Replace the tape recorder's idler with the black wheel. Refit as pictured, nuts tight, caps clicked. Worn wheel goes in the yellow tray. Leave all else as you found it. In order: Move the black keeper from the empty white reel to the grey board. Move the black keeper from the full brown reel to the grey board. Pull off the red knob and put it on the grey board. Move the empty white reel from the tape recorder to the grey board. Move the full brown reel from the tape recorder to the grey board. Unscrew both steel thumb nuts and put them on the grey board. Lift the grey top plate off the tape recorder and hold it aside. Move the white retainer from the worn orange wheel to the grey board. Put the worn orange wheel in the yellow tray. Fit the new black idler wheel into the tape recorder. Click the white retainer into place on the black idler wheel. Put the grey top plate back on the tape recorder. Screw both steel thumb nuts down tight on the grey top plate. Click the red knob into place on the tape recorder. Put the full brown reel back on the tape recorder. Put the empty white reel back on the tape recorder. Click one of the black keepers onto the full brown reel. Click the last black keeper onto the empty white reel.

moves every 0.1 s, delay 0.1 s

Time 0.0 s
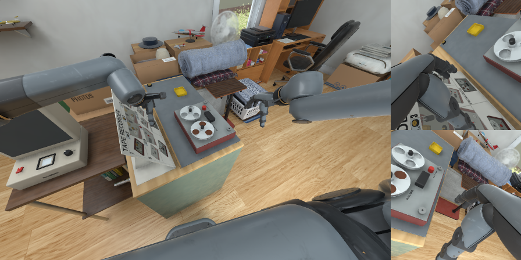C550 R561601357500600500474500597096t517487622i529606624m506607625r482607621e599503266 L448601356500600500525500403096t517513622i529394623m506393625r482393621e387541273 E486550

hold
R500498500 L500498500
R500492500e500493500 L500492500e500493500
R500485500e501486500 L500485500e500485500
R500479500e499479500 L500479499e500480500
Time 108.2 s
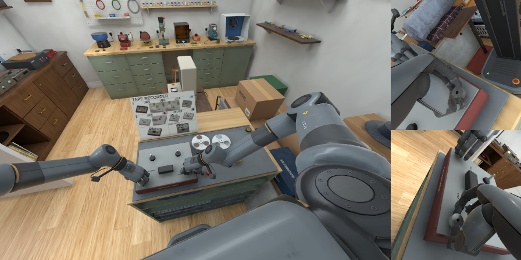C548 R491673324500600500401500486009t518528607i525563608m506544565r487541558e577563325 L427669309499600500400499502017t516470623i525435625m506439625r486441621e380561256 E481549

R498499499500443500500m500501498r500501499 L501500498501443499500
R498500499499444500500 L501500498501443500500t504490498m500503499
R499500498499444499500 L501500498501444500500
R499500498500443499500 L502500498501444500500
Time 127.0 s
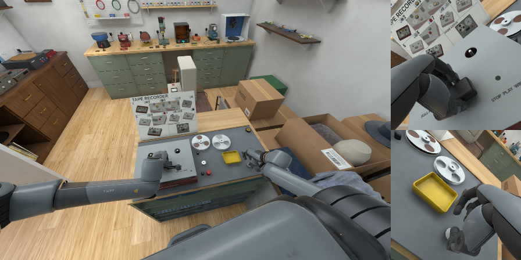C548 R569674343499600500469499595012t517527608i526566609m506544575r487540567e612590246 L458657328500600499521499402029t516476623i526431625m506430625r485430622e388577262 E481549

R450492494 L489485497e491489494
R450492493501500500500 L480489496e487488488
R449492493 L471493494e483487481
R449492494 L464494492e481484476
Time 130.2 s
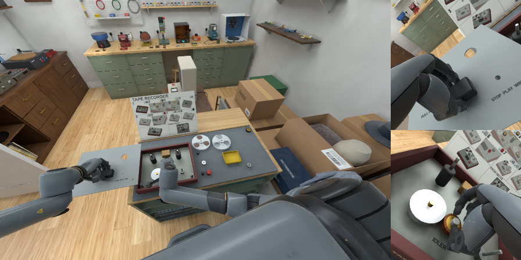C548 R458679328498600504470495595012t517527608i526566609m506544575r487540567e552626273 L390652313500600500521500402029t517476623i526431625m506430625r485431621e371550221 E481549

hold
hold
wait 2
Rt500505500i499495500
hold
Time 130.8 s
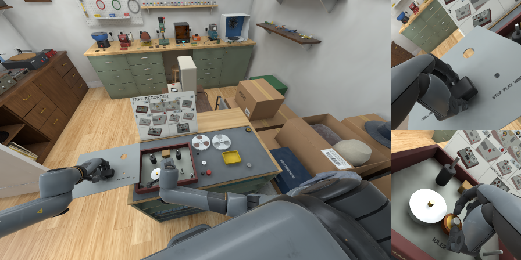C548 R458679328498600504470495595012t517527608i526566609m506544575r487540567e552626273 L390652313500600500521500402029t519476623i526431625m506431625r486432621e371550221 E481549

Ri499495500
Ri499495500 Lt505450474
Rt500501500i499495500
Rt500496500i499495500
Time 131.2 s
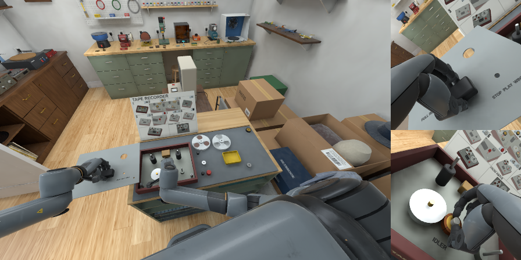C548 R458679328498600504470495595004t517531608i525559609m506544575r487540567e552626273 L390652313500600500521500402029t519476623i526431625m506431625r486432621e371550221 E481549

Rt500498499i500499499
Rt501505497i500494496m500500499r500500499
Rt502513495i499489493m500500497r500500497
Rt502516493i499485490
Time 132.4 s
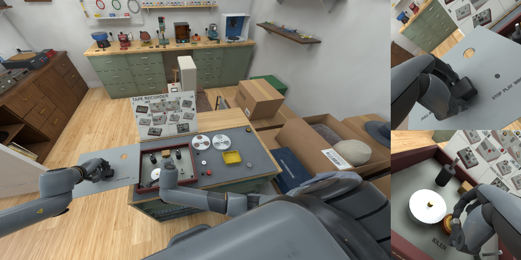C548 R458679328498600504470495595001t517533607i525557610m506544566r487540559e552626273 L390652313500600500521500402029t518476623i526431625m506431625r486432621e371550220 E481549

R501491499t502511495i499487491m500501498
R500492499t503513493i499486490m500501498r500501499
R501494499t503512494i499487491 Lt505450473i497533486m500517492
R500495499t502507496i499491494r500501499
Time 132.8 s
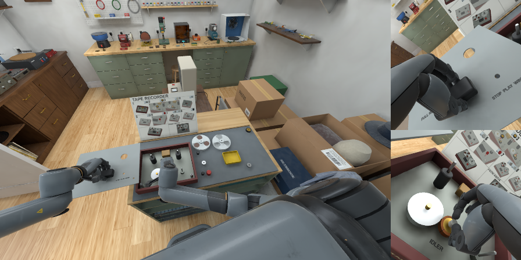C548 R458676328498600504470495595002t517533607i525556609m506545564r487542557e552626273 L390652313500600500521500402029t518476623i526431625m506431625r486432621e371550221 E481549

R501495500t502506497i500492495r500501499
R500494500
R501494500
R501495499
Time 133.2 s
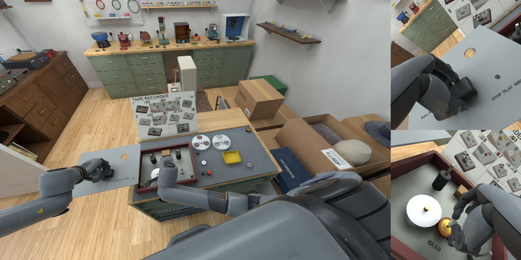C548 R458673328498600504470495595002t517532607i525556609m506545563r486543556e552626273 L390652313500600500521500402029t517476623i526431625m506431625r485431621e371550221 E481549

R501497499
hold
hold
hold
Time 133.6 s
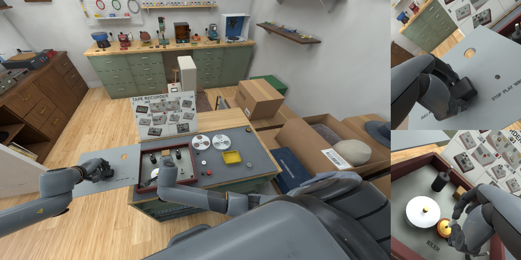C548 R458672328498600504470495595002t517532607i525556609m506545563r486543556e552626273 L390652313500600500521500402029t517476623i526431625m506431625r485431621e371550221 E481549

R500491500t501506497i499494496
R501483500t501505498i500495497
R504480501t501504498e504498504
R510482504i500496497
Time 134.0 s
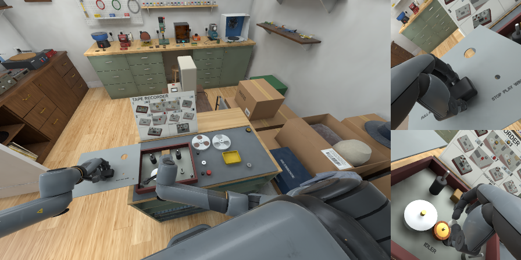C548 R459667329498600505470495595002t517532607i525555609m506545563r486543556e553626274 L390652313500600500521500402029t517476623i526431625m506431625r485431621e371550221 E481549

R523487510i500496498r500500501
R537493516499500500500t501503499i500497498m500500501
R544498519
R548502521499500499500e536492500
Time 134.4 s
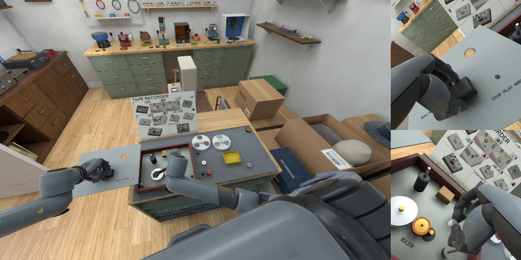C548 R472663335498600504470496595002t517532607i525555609m506545564r486543557e564624274 L390652313500600500521500402029t517476623i526431625m506431625r485431621e371550221 E481549

R549506521499500499500t501504498i500496498e536490501
R548508522t501505498e534489499
R547511521499500500500t501506497i499495497e532487497
R547512521499500500500t501507497i499494496m500500499
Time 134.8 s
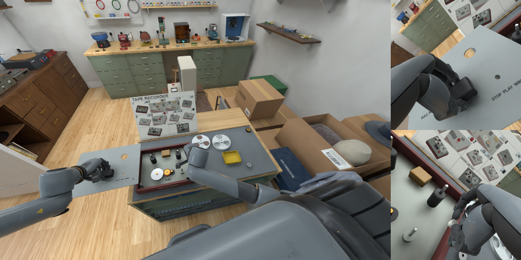C548 R493667345498600502469498595002t517532607i525555609m506545564r486543557e579619274 L390652313500600500521500402029t517476623i526431625m506431625r485431621e371550221 E481549

R546516520499500499500i499493496
R544520519
R540524518t502509497i500492496
R534527515499500500500
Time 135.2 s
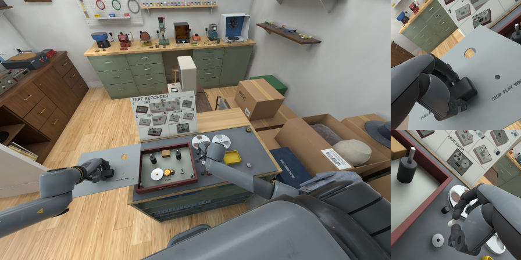C548 R512675354499600501469499595002t517532607i525555609m506545563r486543557e588614273 L390652313500600500521500402029t517476623i526431625m506431625r485431621e371550221 E481549

R522526509
R510521503
R503516500
R501512499t501506497i499494496
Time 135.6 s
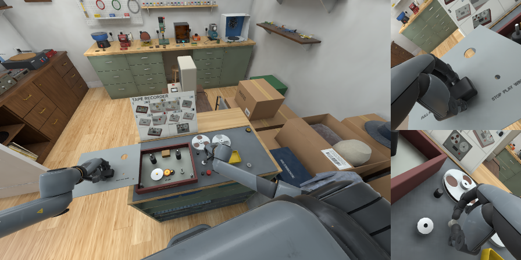C548 R518685357499600500469500595002t517532608i525556609m506545563r486543557e588614272 L390652313500600500521500402029t517476623i526431625m506431625r485431621e371550221 E481549

R500507499t501504498i500496498
R500504500m500500501 Lt505451474m500518492r500508498
R501505500i500495497m500500502r500499501
R501506499t502505498m500500501
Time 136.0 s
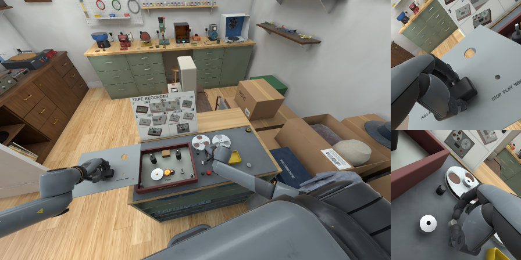C548 R518687357499600500469499595002t517532607i525555609m506545564r486543557e587615273 L390652313500600500521500402029t516476623i526431625m506431625r485431621e371550221 E481549

Rt502506498i500494497
Rt502507498m500500499r500501499 Li497532487
Rt502508498i500493497
Rt502509497i499492496
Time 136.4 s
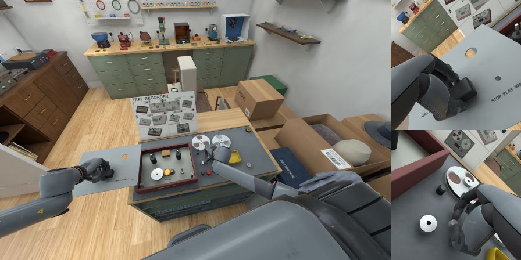C548 R518687358499600501469499595002t517531607i525555609m506545564r486543557e587615273 L390652313500600500521500402029t516476623i525431625m506431625r485431621e371550221 E481549

R501500500500500500500
hold
R500501501
hold
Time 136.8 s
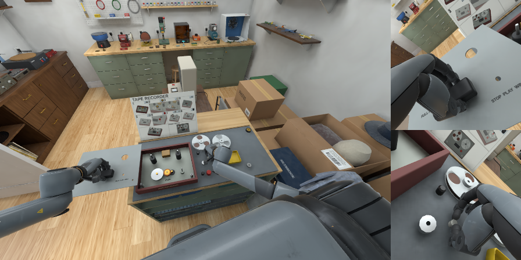C548 R518687357499600500469499595002t517532607i525555609m506545564r486543557e587615272 L390652313500600500521500402029t516476623i525431625m506431625r485430621e371550221 E481549

Lt508450474r500509497
R500500500
hold
hold
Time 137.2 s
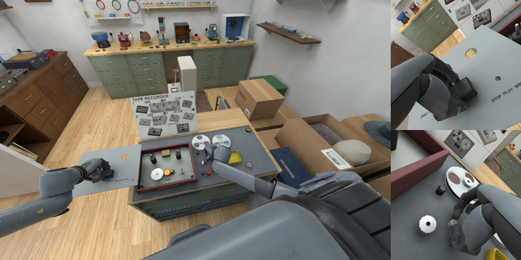C548 R518687357499600500469499595002t517532607i525555609m506545564r486543557e587615272 L390652313500600500521500402029t516476623i525431625m506431625r485431621e371550221 E481549

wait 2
R501503499t501505499i500496498
R501505498t500501500i500499500
R501506498t500499500i500501500
Rt500498500i500502500
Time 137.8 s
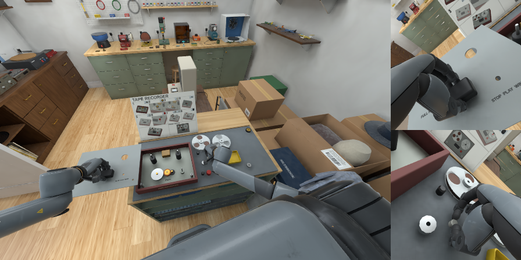C548 R518687358499600501469499595002t517532607i525556609m506545564r486543557e587615273 L390652313500600500521500402029t516476623i525431625m506431625r485431621e371550221 E481549

Rt500497500i500503500
Rt500496500i500503500
R500500500500501500500t500491502i501511500m500499504r500499503
Rt501494501i501509500m500500506r500499505
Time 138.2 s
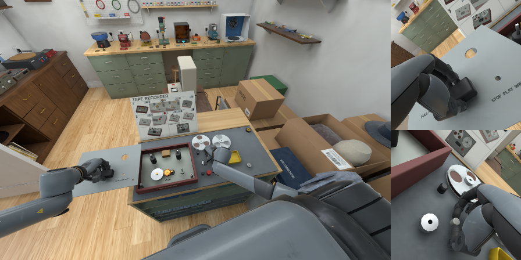C548 R518689357499600500470500595010t517527607i525561609m506545564r486543557e586615272 L390652313500600500521500402029t516476623i525431625m506431625r485431621e371550220 E481549

Rt501498500m500500506r500499505
Rt500502500m500500506r500499505
R501499500m500500505r500499505
R501494499m500499504r500499504
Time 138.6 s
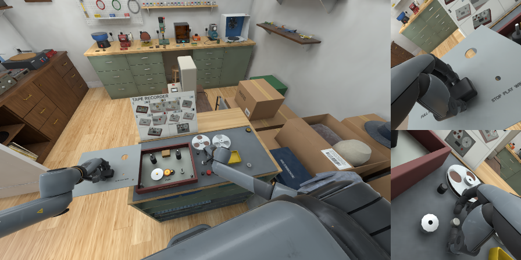C548 R518688357499600500470499595015t517525608i526567609m506544572r487541564e586615272 L390652313500600500521500402029t516476623i525431625m506431625r485431621e371550221 E481549

R501489499t500501500r500499503
R500484499m500500501
R501483499
R501484500
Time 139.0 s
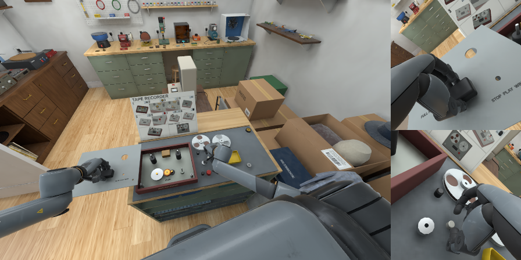C548 R518682357499600501470499595014t517525608i526567609m506544574r487540567e589614272 L390652313500600500521500402029t516476623i525431625m506431625r485431621e371550221 E481549

R500486500
R500491500
Lt509450474m500518491r500508498
hold
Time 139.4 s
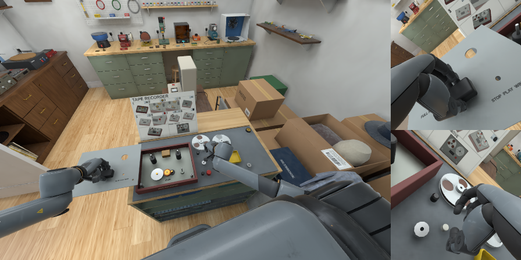C548 R518678357499600500470499595014t517525608i526567609m506544575r487540567e590613272 L390652313500600500521500402029t517476623i525431625m506431625r485431621e371550221 E481549

hold
Rt500499501i500501502m500500501
Rt500494508i501509510m500501512
Rt499480515i502523516m500514534
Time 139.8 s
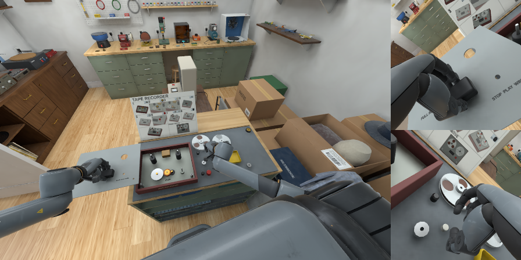C548 R518678357499600500470499595016t517524610i526570613m506544577r487540567e590613272 L390652313500600500521500402029t518477623i526431625m506431624r486432621e371550221 E481549

Rt500470513i503531512m500544546
Rt500469506i502526504m500558537
Rm500549517
Rt500490498i501508498m500527502
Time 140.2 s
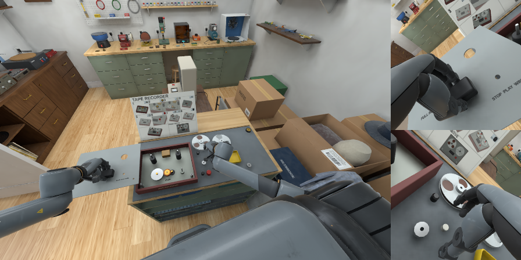C548 R518678357499600500470499595092t517491623i529602624m506597626r487540567e590613272 L390652313500600500521500402029t518477623i526431625m506431624r486432621e371550221 E481549

Ri500504499m500510499
hold
R500499499t500506502i500496502m500499500
R497491498t500514502i499487502m500492500
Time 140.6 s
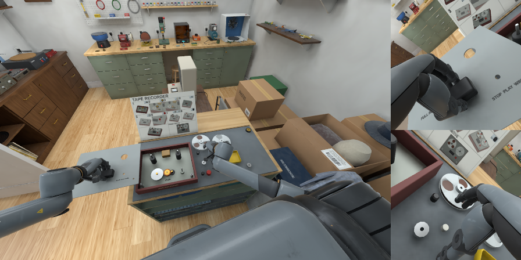C548 R518678357499600500470499595096t516488622i529606623m506606625r487540567e590613272 L390652313500600500521500402029t518477623i526431625m506431624r486432621e371550221 E481549

R493481496t500519502i498484501m500488500
R483475491t500514501m500488500
R470474485t500511500i499492499m500488500e492504506
R461476482t500505500i499490500m500488500
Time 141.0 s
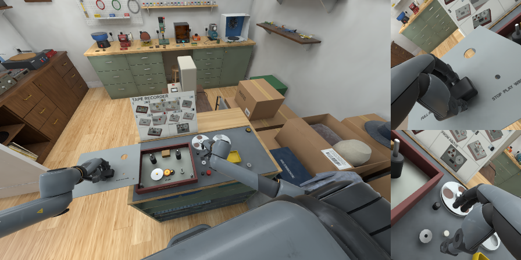C548 R510669353499600500470499595068t517507624i527589625m506592625r487540567e588614273 L390652313500600500521500402029t518477623i526431625m506431624r486432621e371550221 E481549

R458481480t500505500i499494500m500488500 Lt506450474r500507498
R456486479t500504500i499495500m500495500
R455489479i500497500m500495500
R455492479t500498500i500499500m500499500
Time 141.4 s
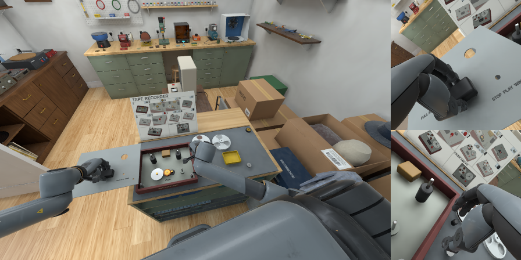C548 R491662344499600500470499595053t517512624i527581625m506582625r487540567e577620275 L390652313500600500521500402029t518477623i526431625m506431624r485432621e371550221 E481549

R455494478500499500500t500504500i500497500m500496500r500500499e468510507
R454498478t500500499i500499500m500499500r500500501e467508506
R455502479t500504500i500497500m500497500r500500499e465508503
R456508479t500500499i500501500m500501500r500500501e465506501
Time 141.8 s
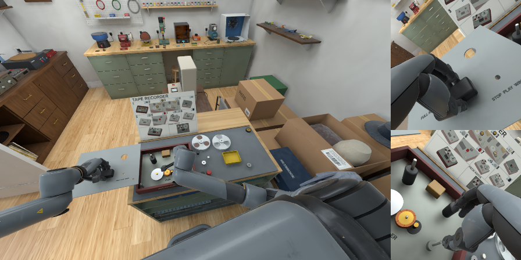C548 R470661334500600500469500595049t517514623i527579625m506579625r487540567e562624277 L390652313500600500521500402029t518477623i526431625m506431624r485432621e371550221 E481549

R460514480i500501500e468504500
R471518486t500499500i500501500m500501500
R484520492
R494514497
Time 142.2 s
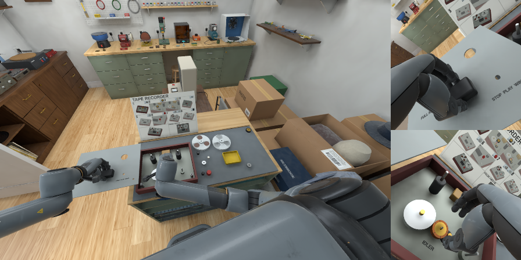C548 R457669328500600500469500595050t517513623i527580625m506580625r487540567e551625276 L390652313500600500521500402029t518477623i526431625m506431624r485432621e371550221 E481549

hold
hold
hold
R501500499
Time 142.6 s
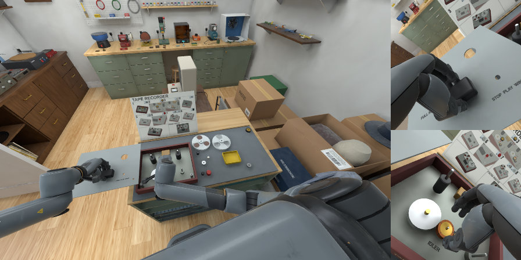C548 R457670327499600500469500595050t517513624i527580625m506580625r487540567e551625276 L390652313500600500521500402029t518477623i526431625m506431624r485432621e371550221 E481549

hold
hold
R502499499
hold
hold
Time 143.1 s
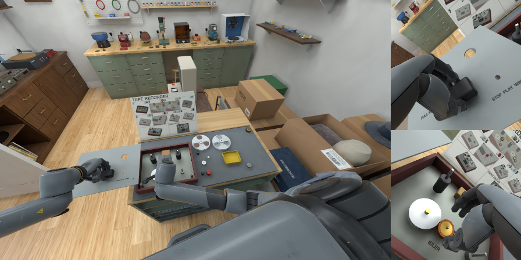C548 R457670327499600500469500595050t517513624i527580625m506580625r487540567e551625276 L390652313500600500521500402029t518477623i526431625m506431624r485432621e371550221 E481549

hold
hold
Re500503501 L501497500e500500498
R500499500e500508502 L501496500e500502496
Re499513502 Le501503494
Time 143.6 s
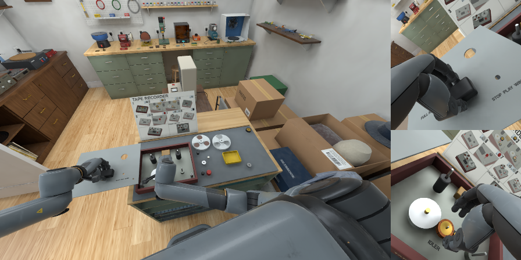C548 R457669327499600500469500595050t517513624i527580625m506580625r487540567e551625276 L390651313500600500521500402029t518477623i526431625m506431624r485432621e371549220 E481549

Re499515501 Le501505493
R501499499e499517501 Le501506493
Re498518502 Le501506493
Re498517503 Le501507492
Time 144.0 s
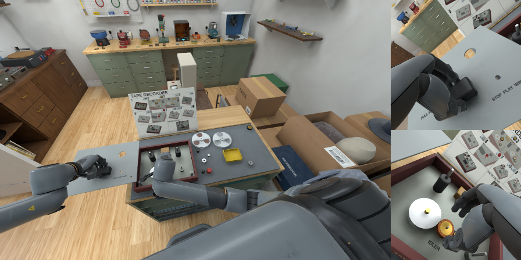C548 R457661327499600500469500595050t517513624i527580625m506580625r487540567e551625277 L390643313500600500521500402029t518477623i526431625m506431624r485431621e372545218 E481549

Re498515502 L501498500e501507493
Re498512502 Le501506495
R500500499
Re499504501 Le501501497
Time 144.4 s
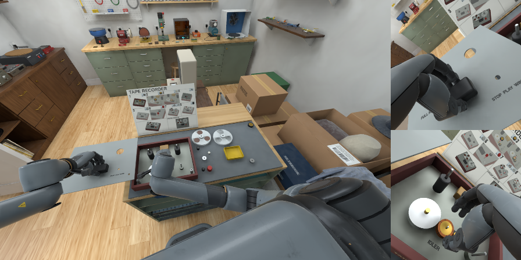C548 R457656327499600500469500595050t517513624i527580625m506580625r487540567e550625277 L390638313500600499521500402029t518477623i526431625m506431624r485431621e372542216 E481549

hold
hold
hold
hold
R501507500
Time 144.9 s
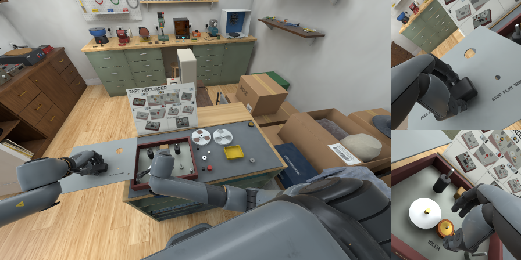C548 R457655327499600500469500595050t517513624i527580625m506580625r487540567e550625278 L390637313500600500521500402029t517477623i526431625m506431624r485431621e372541215 E481549

R501514501
R501515500
R501513499
R501511499
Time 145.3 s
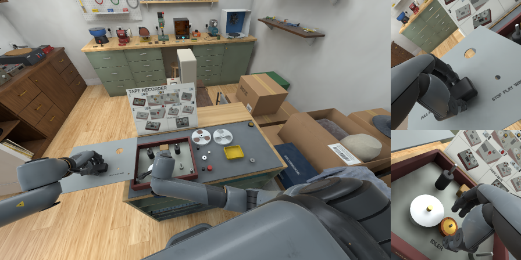C548 R457661327500600500469500595050t517513624i527580625m506580625r487540567e551625277 L390637313500600500521500402029t518477623i526431625m506431624r485431621e372541215 E481549

R501510500
R501506500
hold
hold
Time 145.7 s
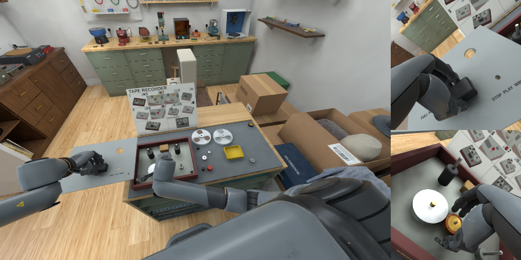C548 R457664327499600500469500595050t517513624i527580625m506580625r487540567e551625276 L390637313500600500521500402029t518477623i526431625m506431624r485431621e372542215 E481549

Rt500503500i500497500m500497500 Lt505450474r500507498
Rt500505500i500495500m500495500
Rt500505500m500495500
Rt500505500i500495500m500495500
Rt500504500i500495500m500495500
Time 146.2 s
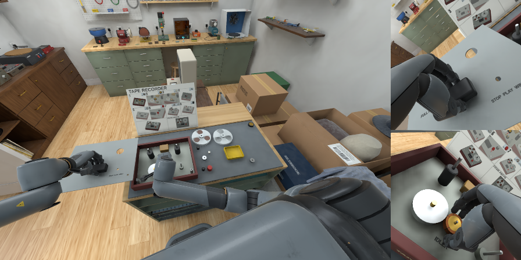C548 R457664327499600500469500595041t517518624i526575625m506575625r487540567e551625276 L390637313500600500521500402029t515476623i525431625m506431624r485430621e372542216 E481549

Rt500504500i500495500m500495500
Rt500504500i500495500m500495500
Rt500499500i500501500m500498500
Rt501504499i500498499m500498499r500500499
R501499499t501509498i500496499m500497498r500500497 Lt508451475i497531487r500508498
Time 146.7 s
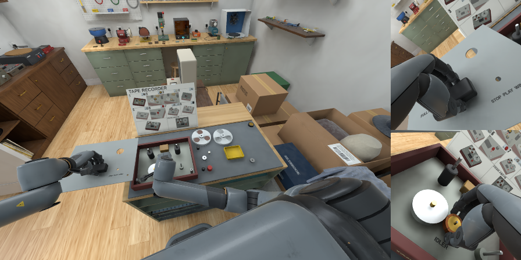C548 R457664327499600500469500595036t516520624i526572625m506571625r487540567e551625276 L390637313500600500521500402029t515476623i525431625m506431624r485430621e372542215 E481549

R501494499t501513498i499493499m500495498 Lr500508498
R500489499t501511498r500500497 Lr500508498
R500486500m500494499r500500497 Lt508451474r500508498
R501485500t501511498r500500497 Lr500508498
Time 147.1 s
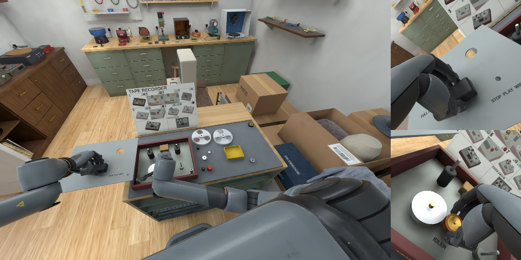C548 R457661327499600500469500595033t517522623i526572625m506570624r487540564e551625277 L390637313500600499521500402029t516476623i525431625m506431624r485430621e372542215 E481549

R501483500r500500497 Lr499508498
R503481500500499500500r500500497 Lr499508498
R513475503500495500500 Lr499508498
R526472507500492500500r500501497e524496508 Lt508451474r499508498
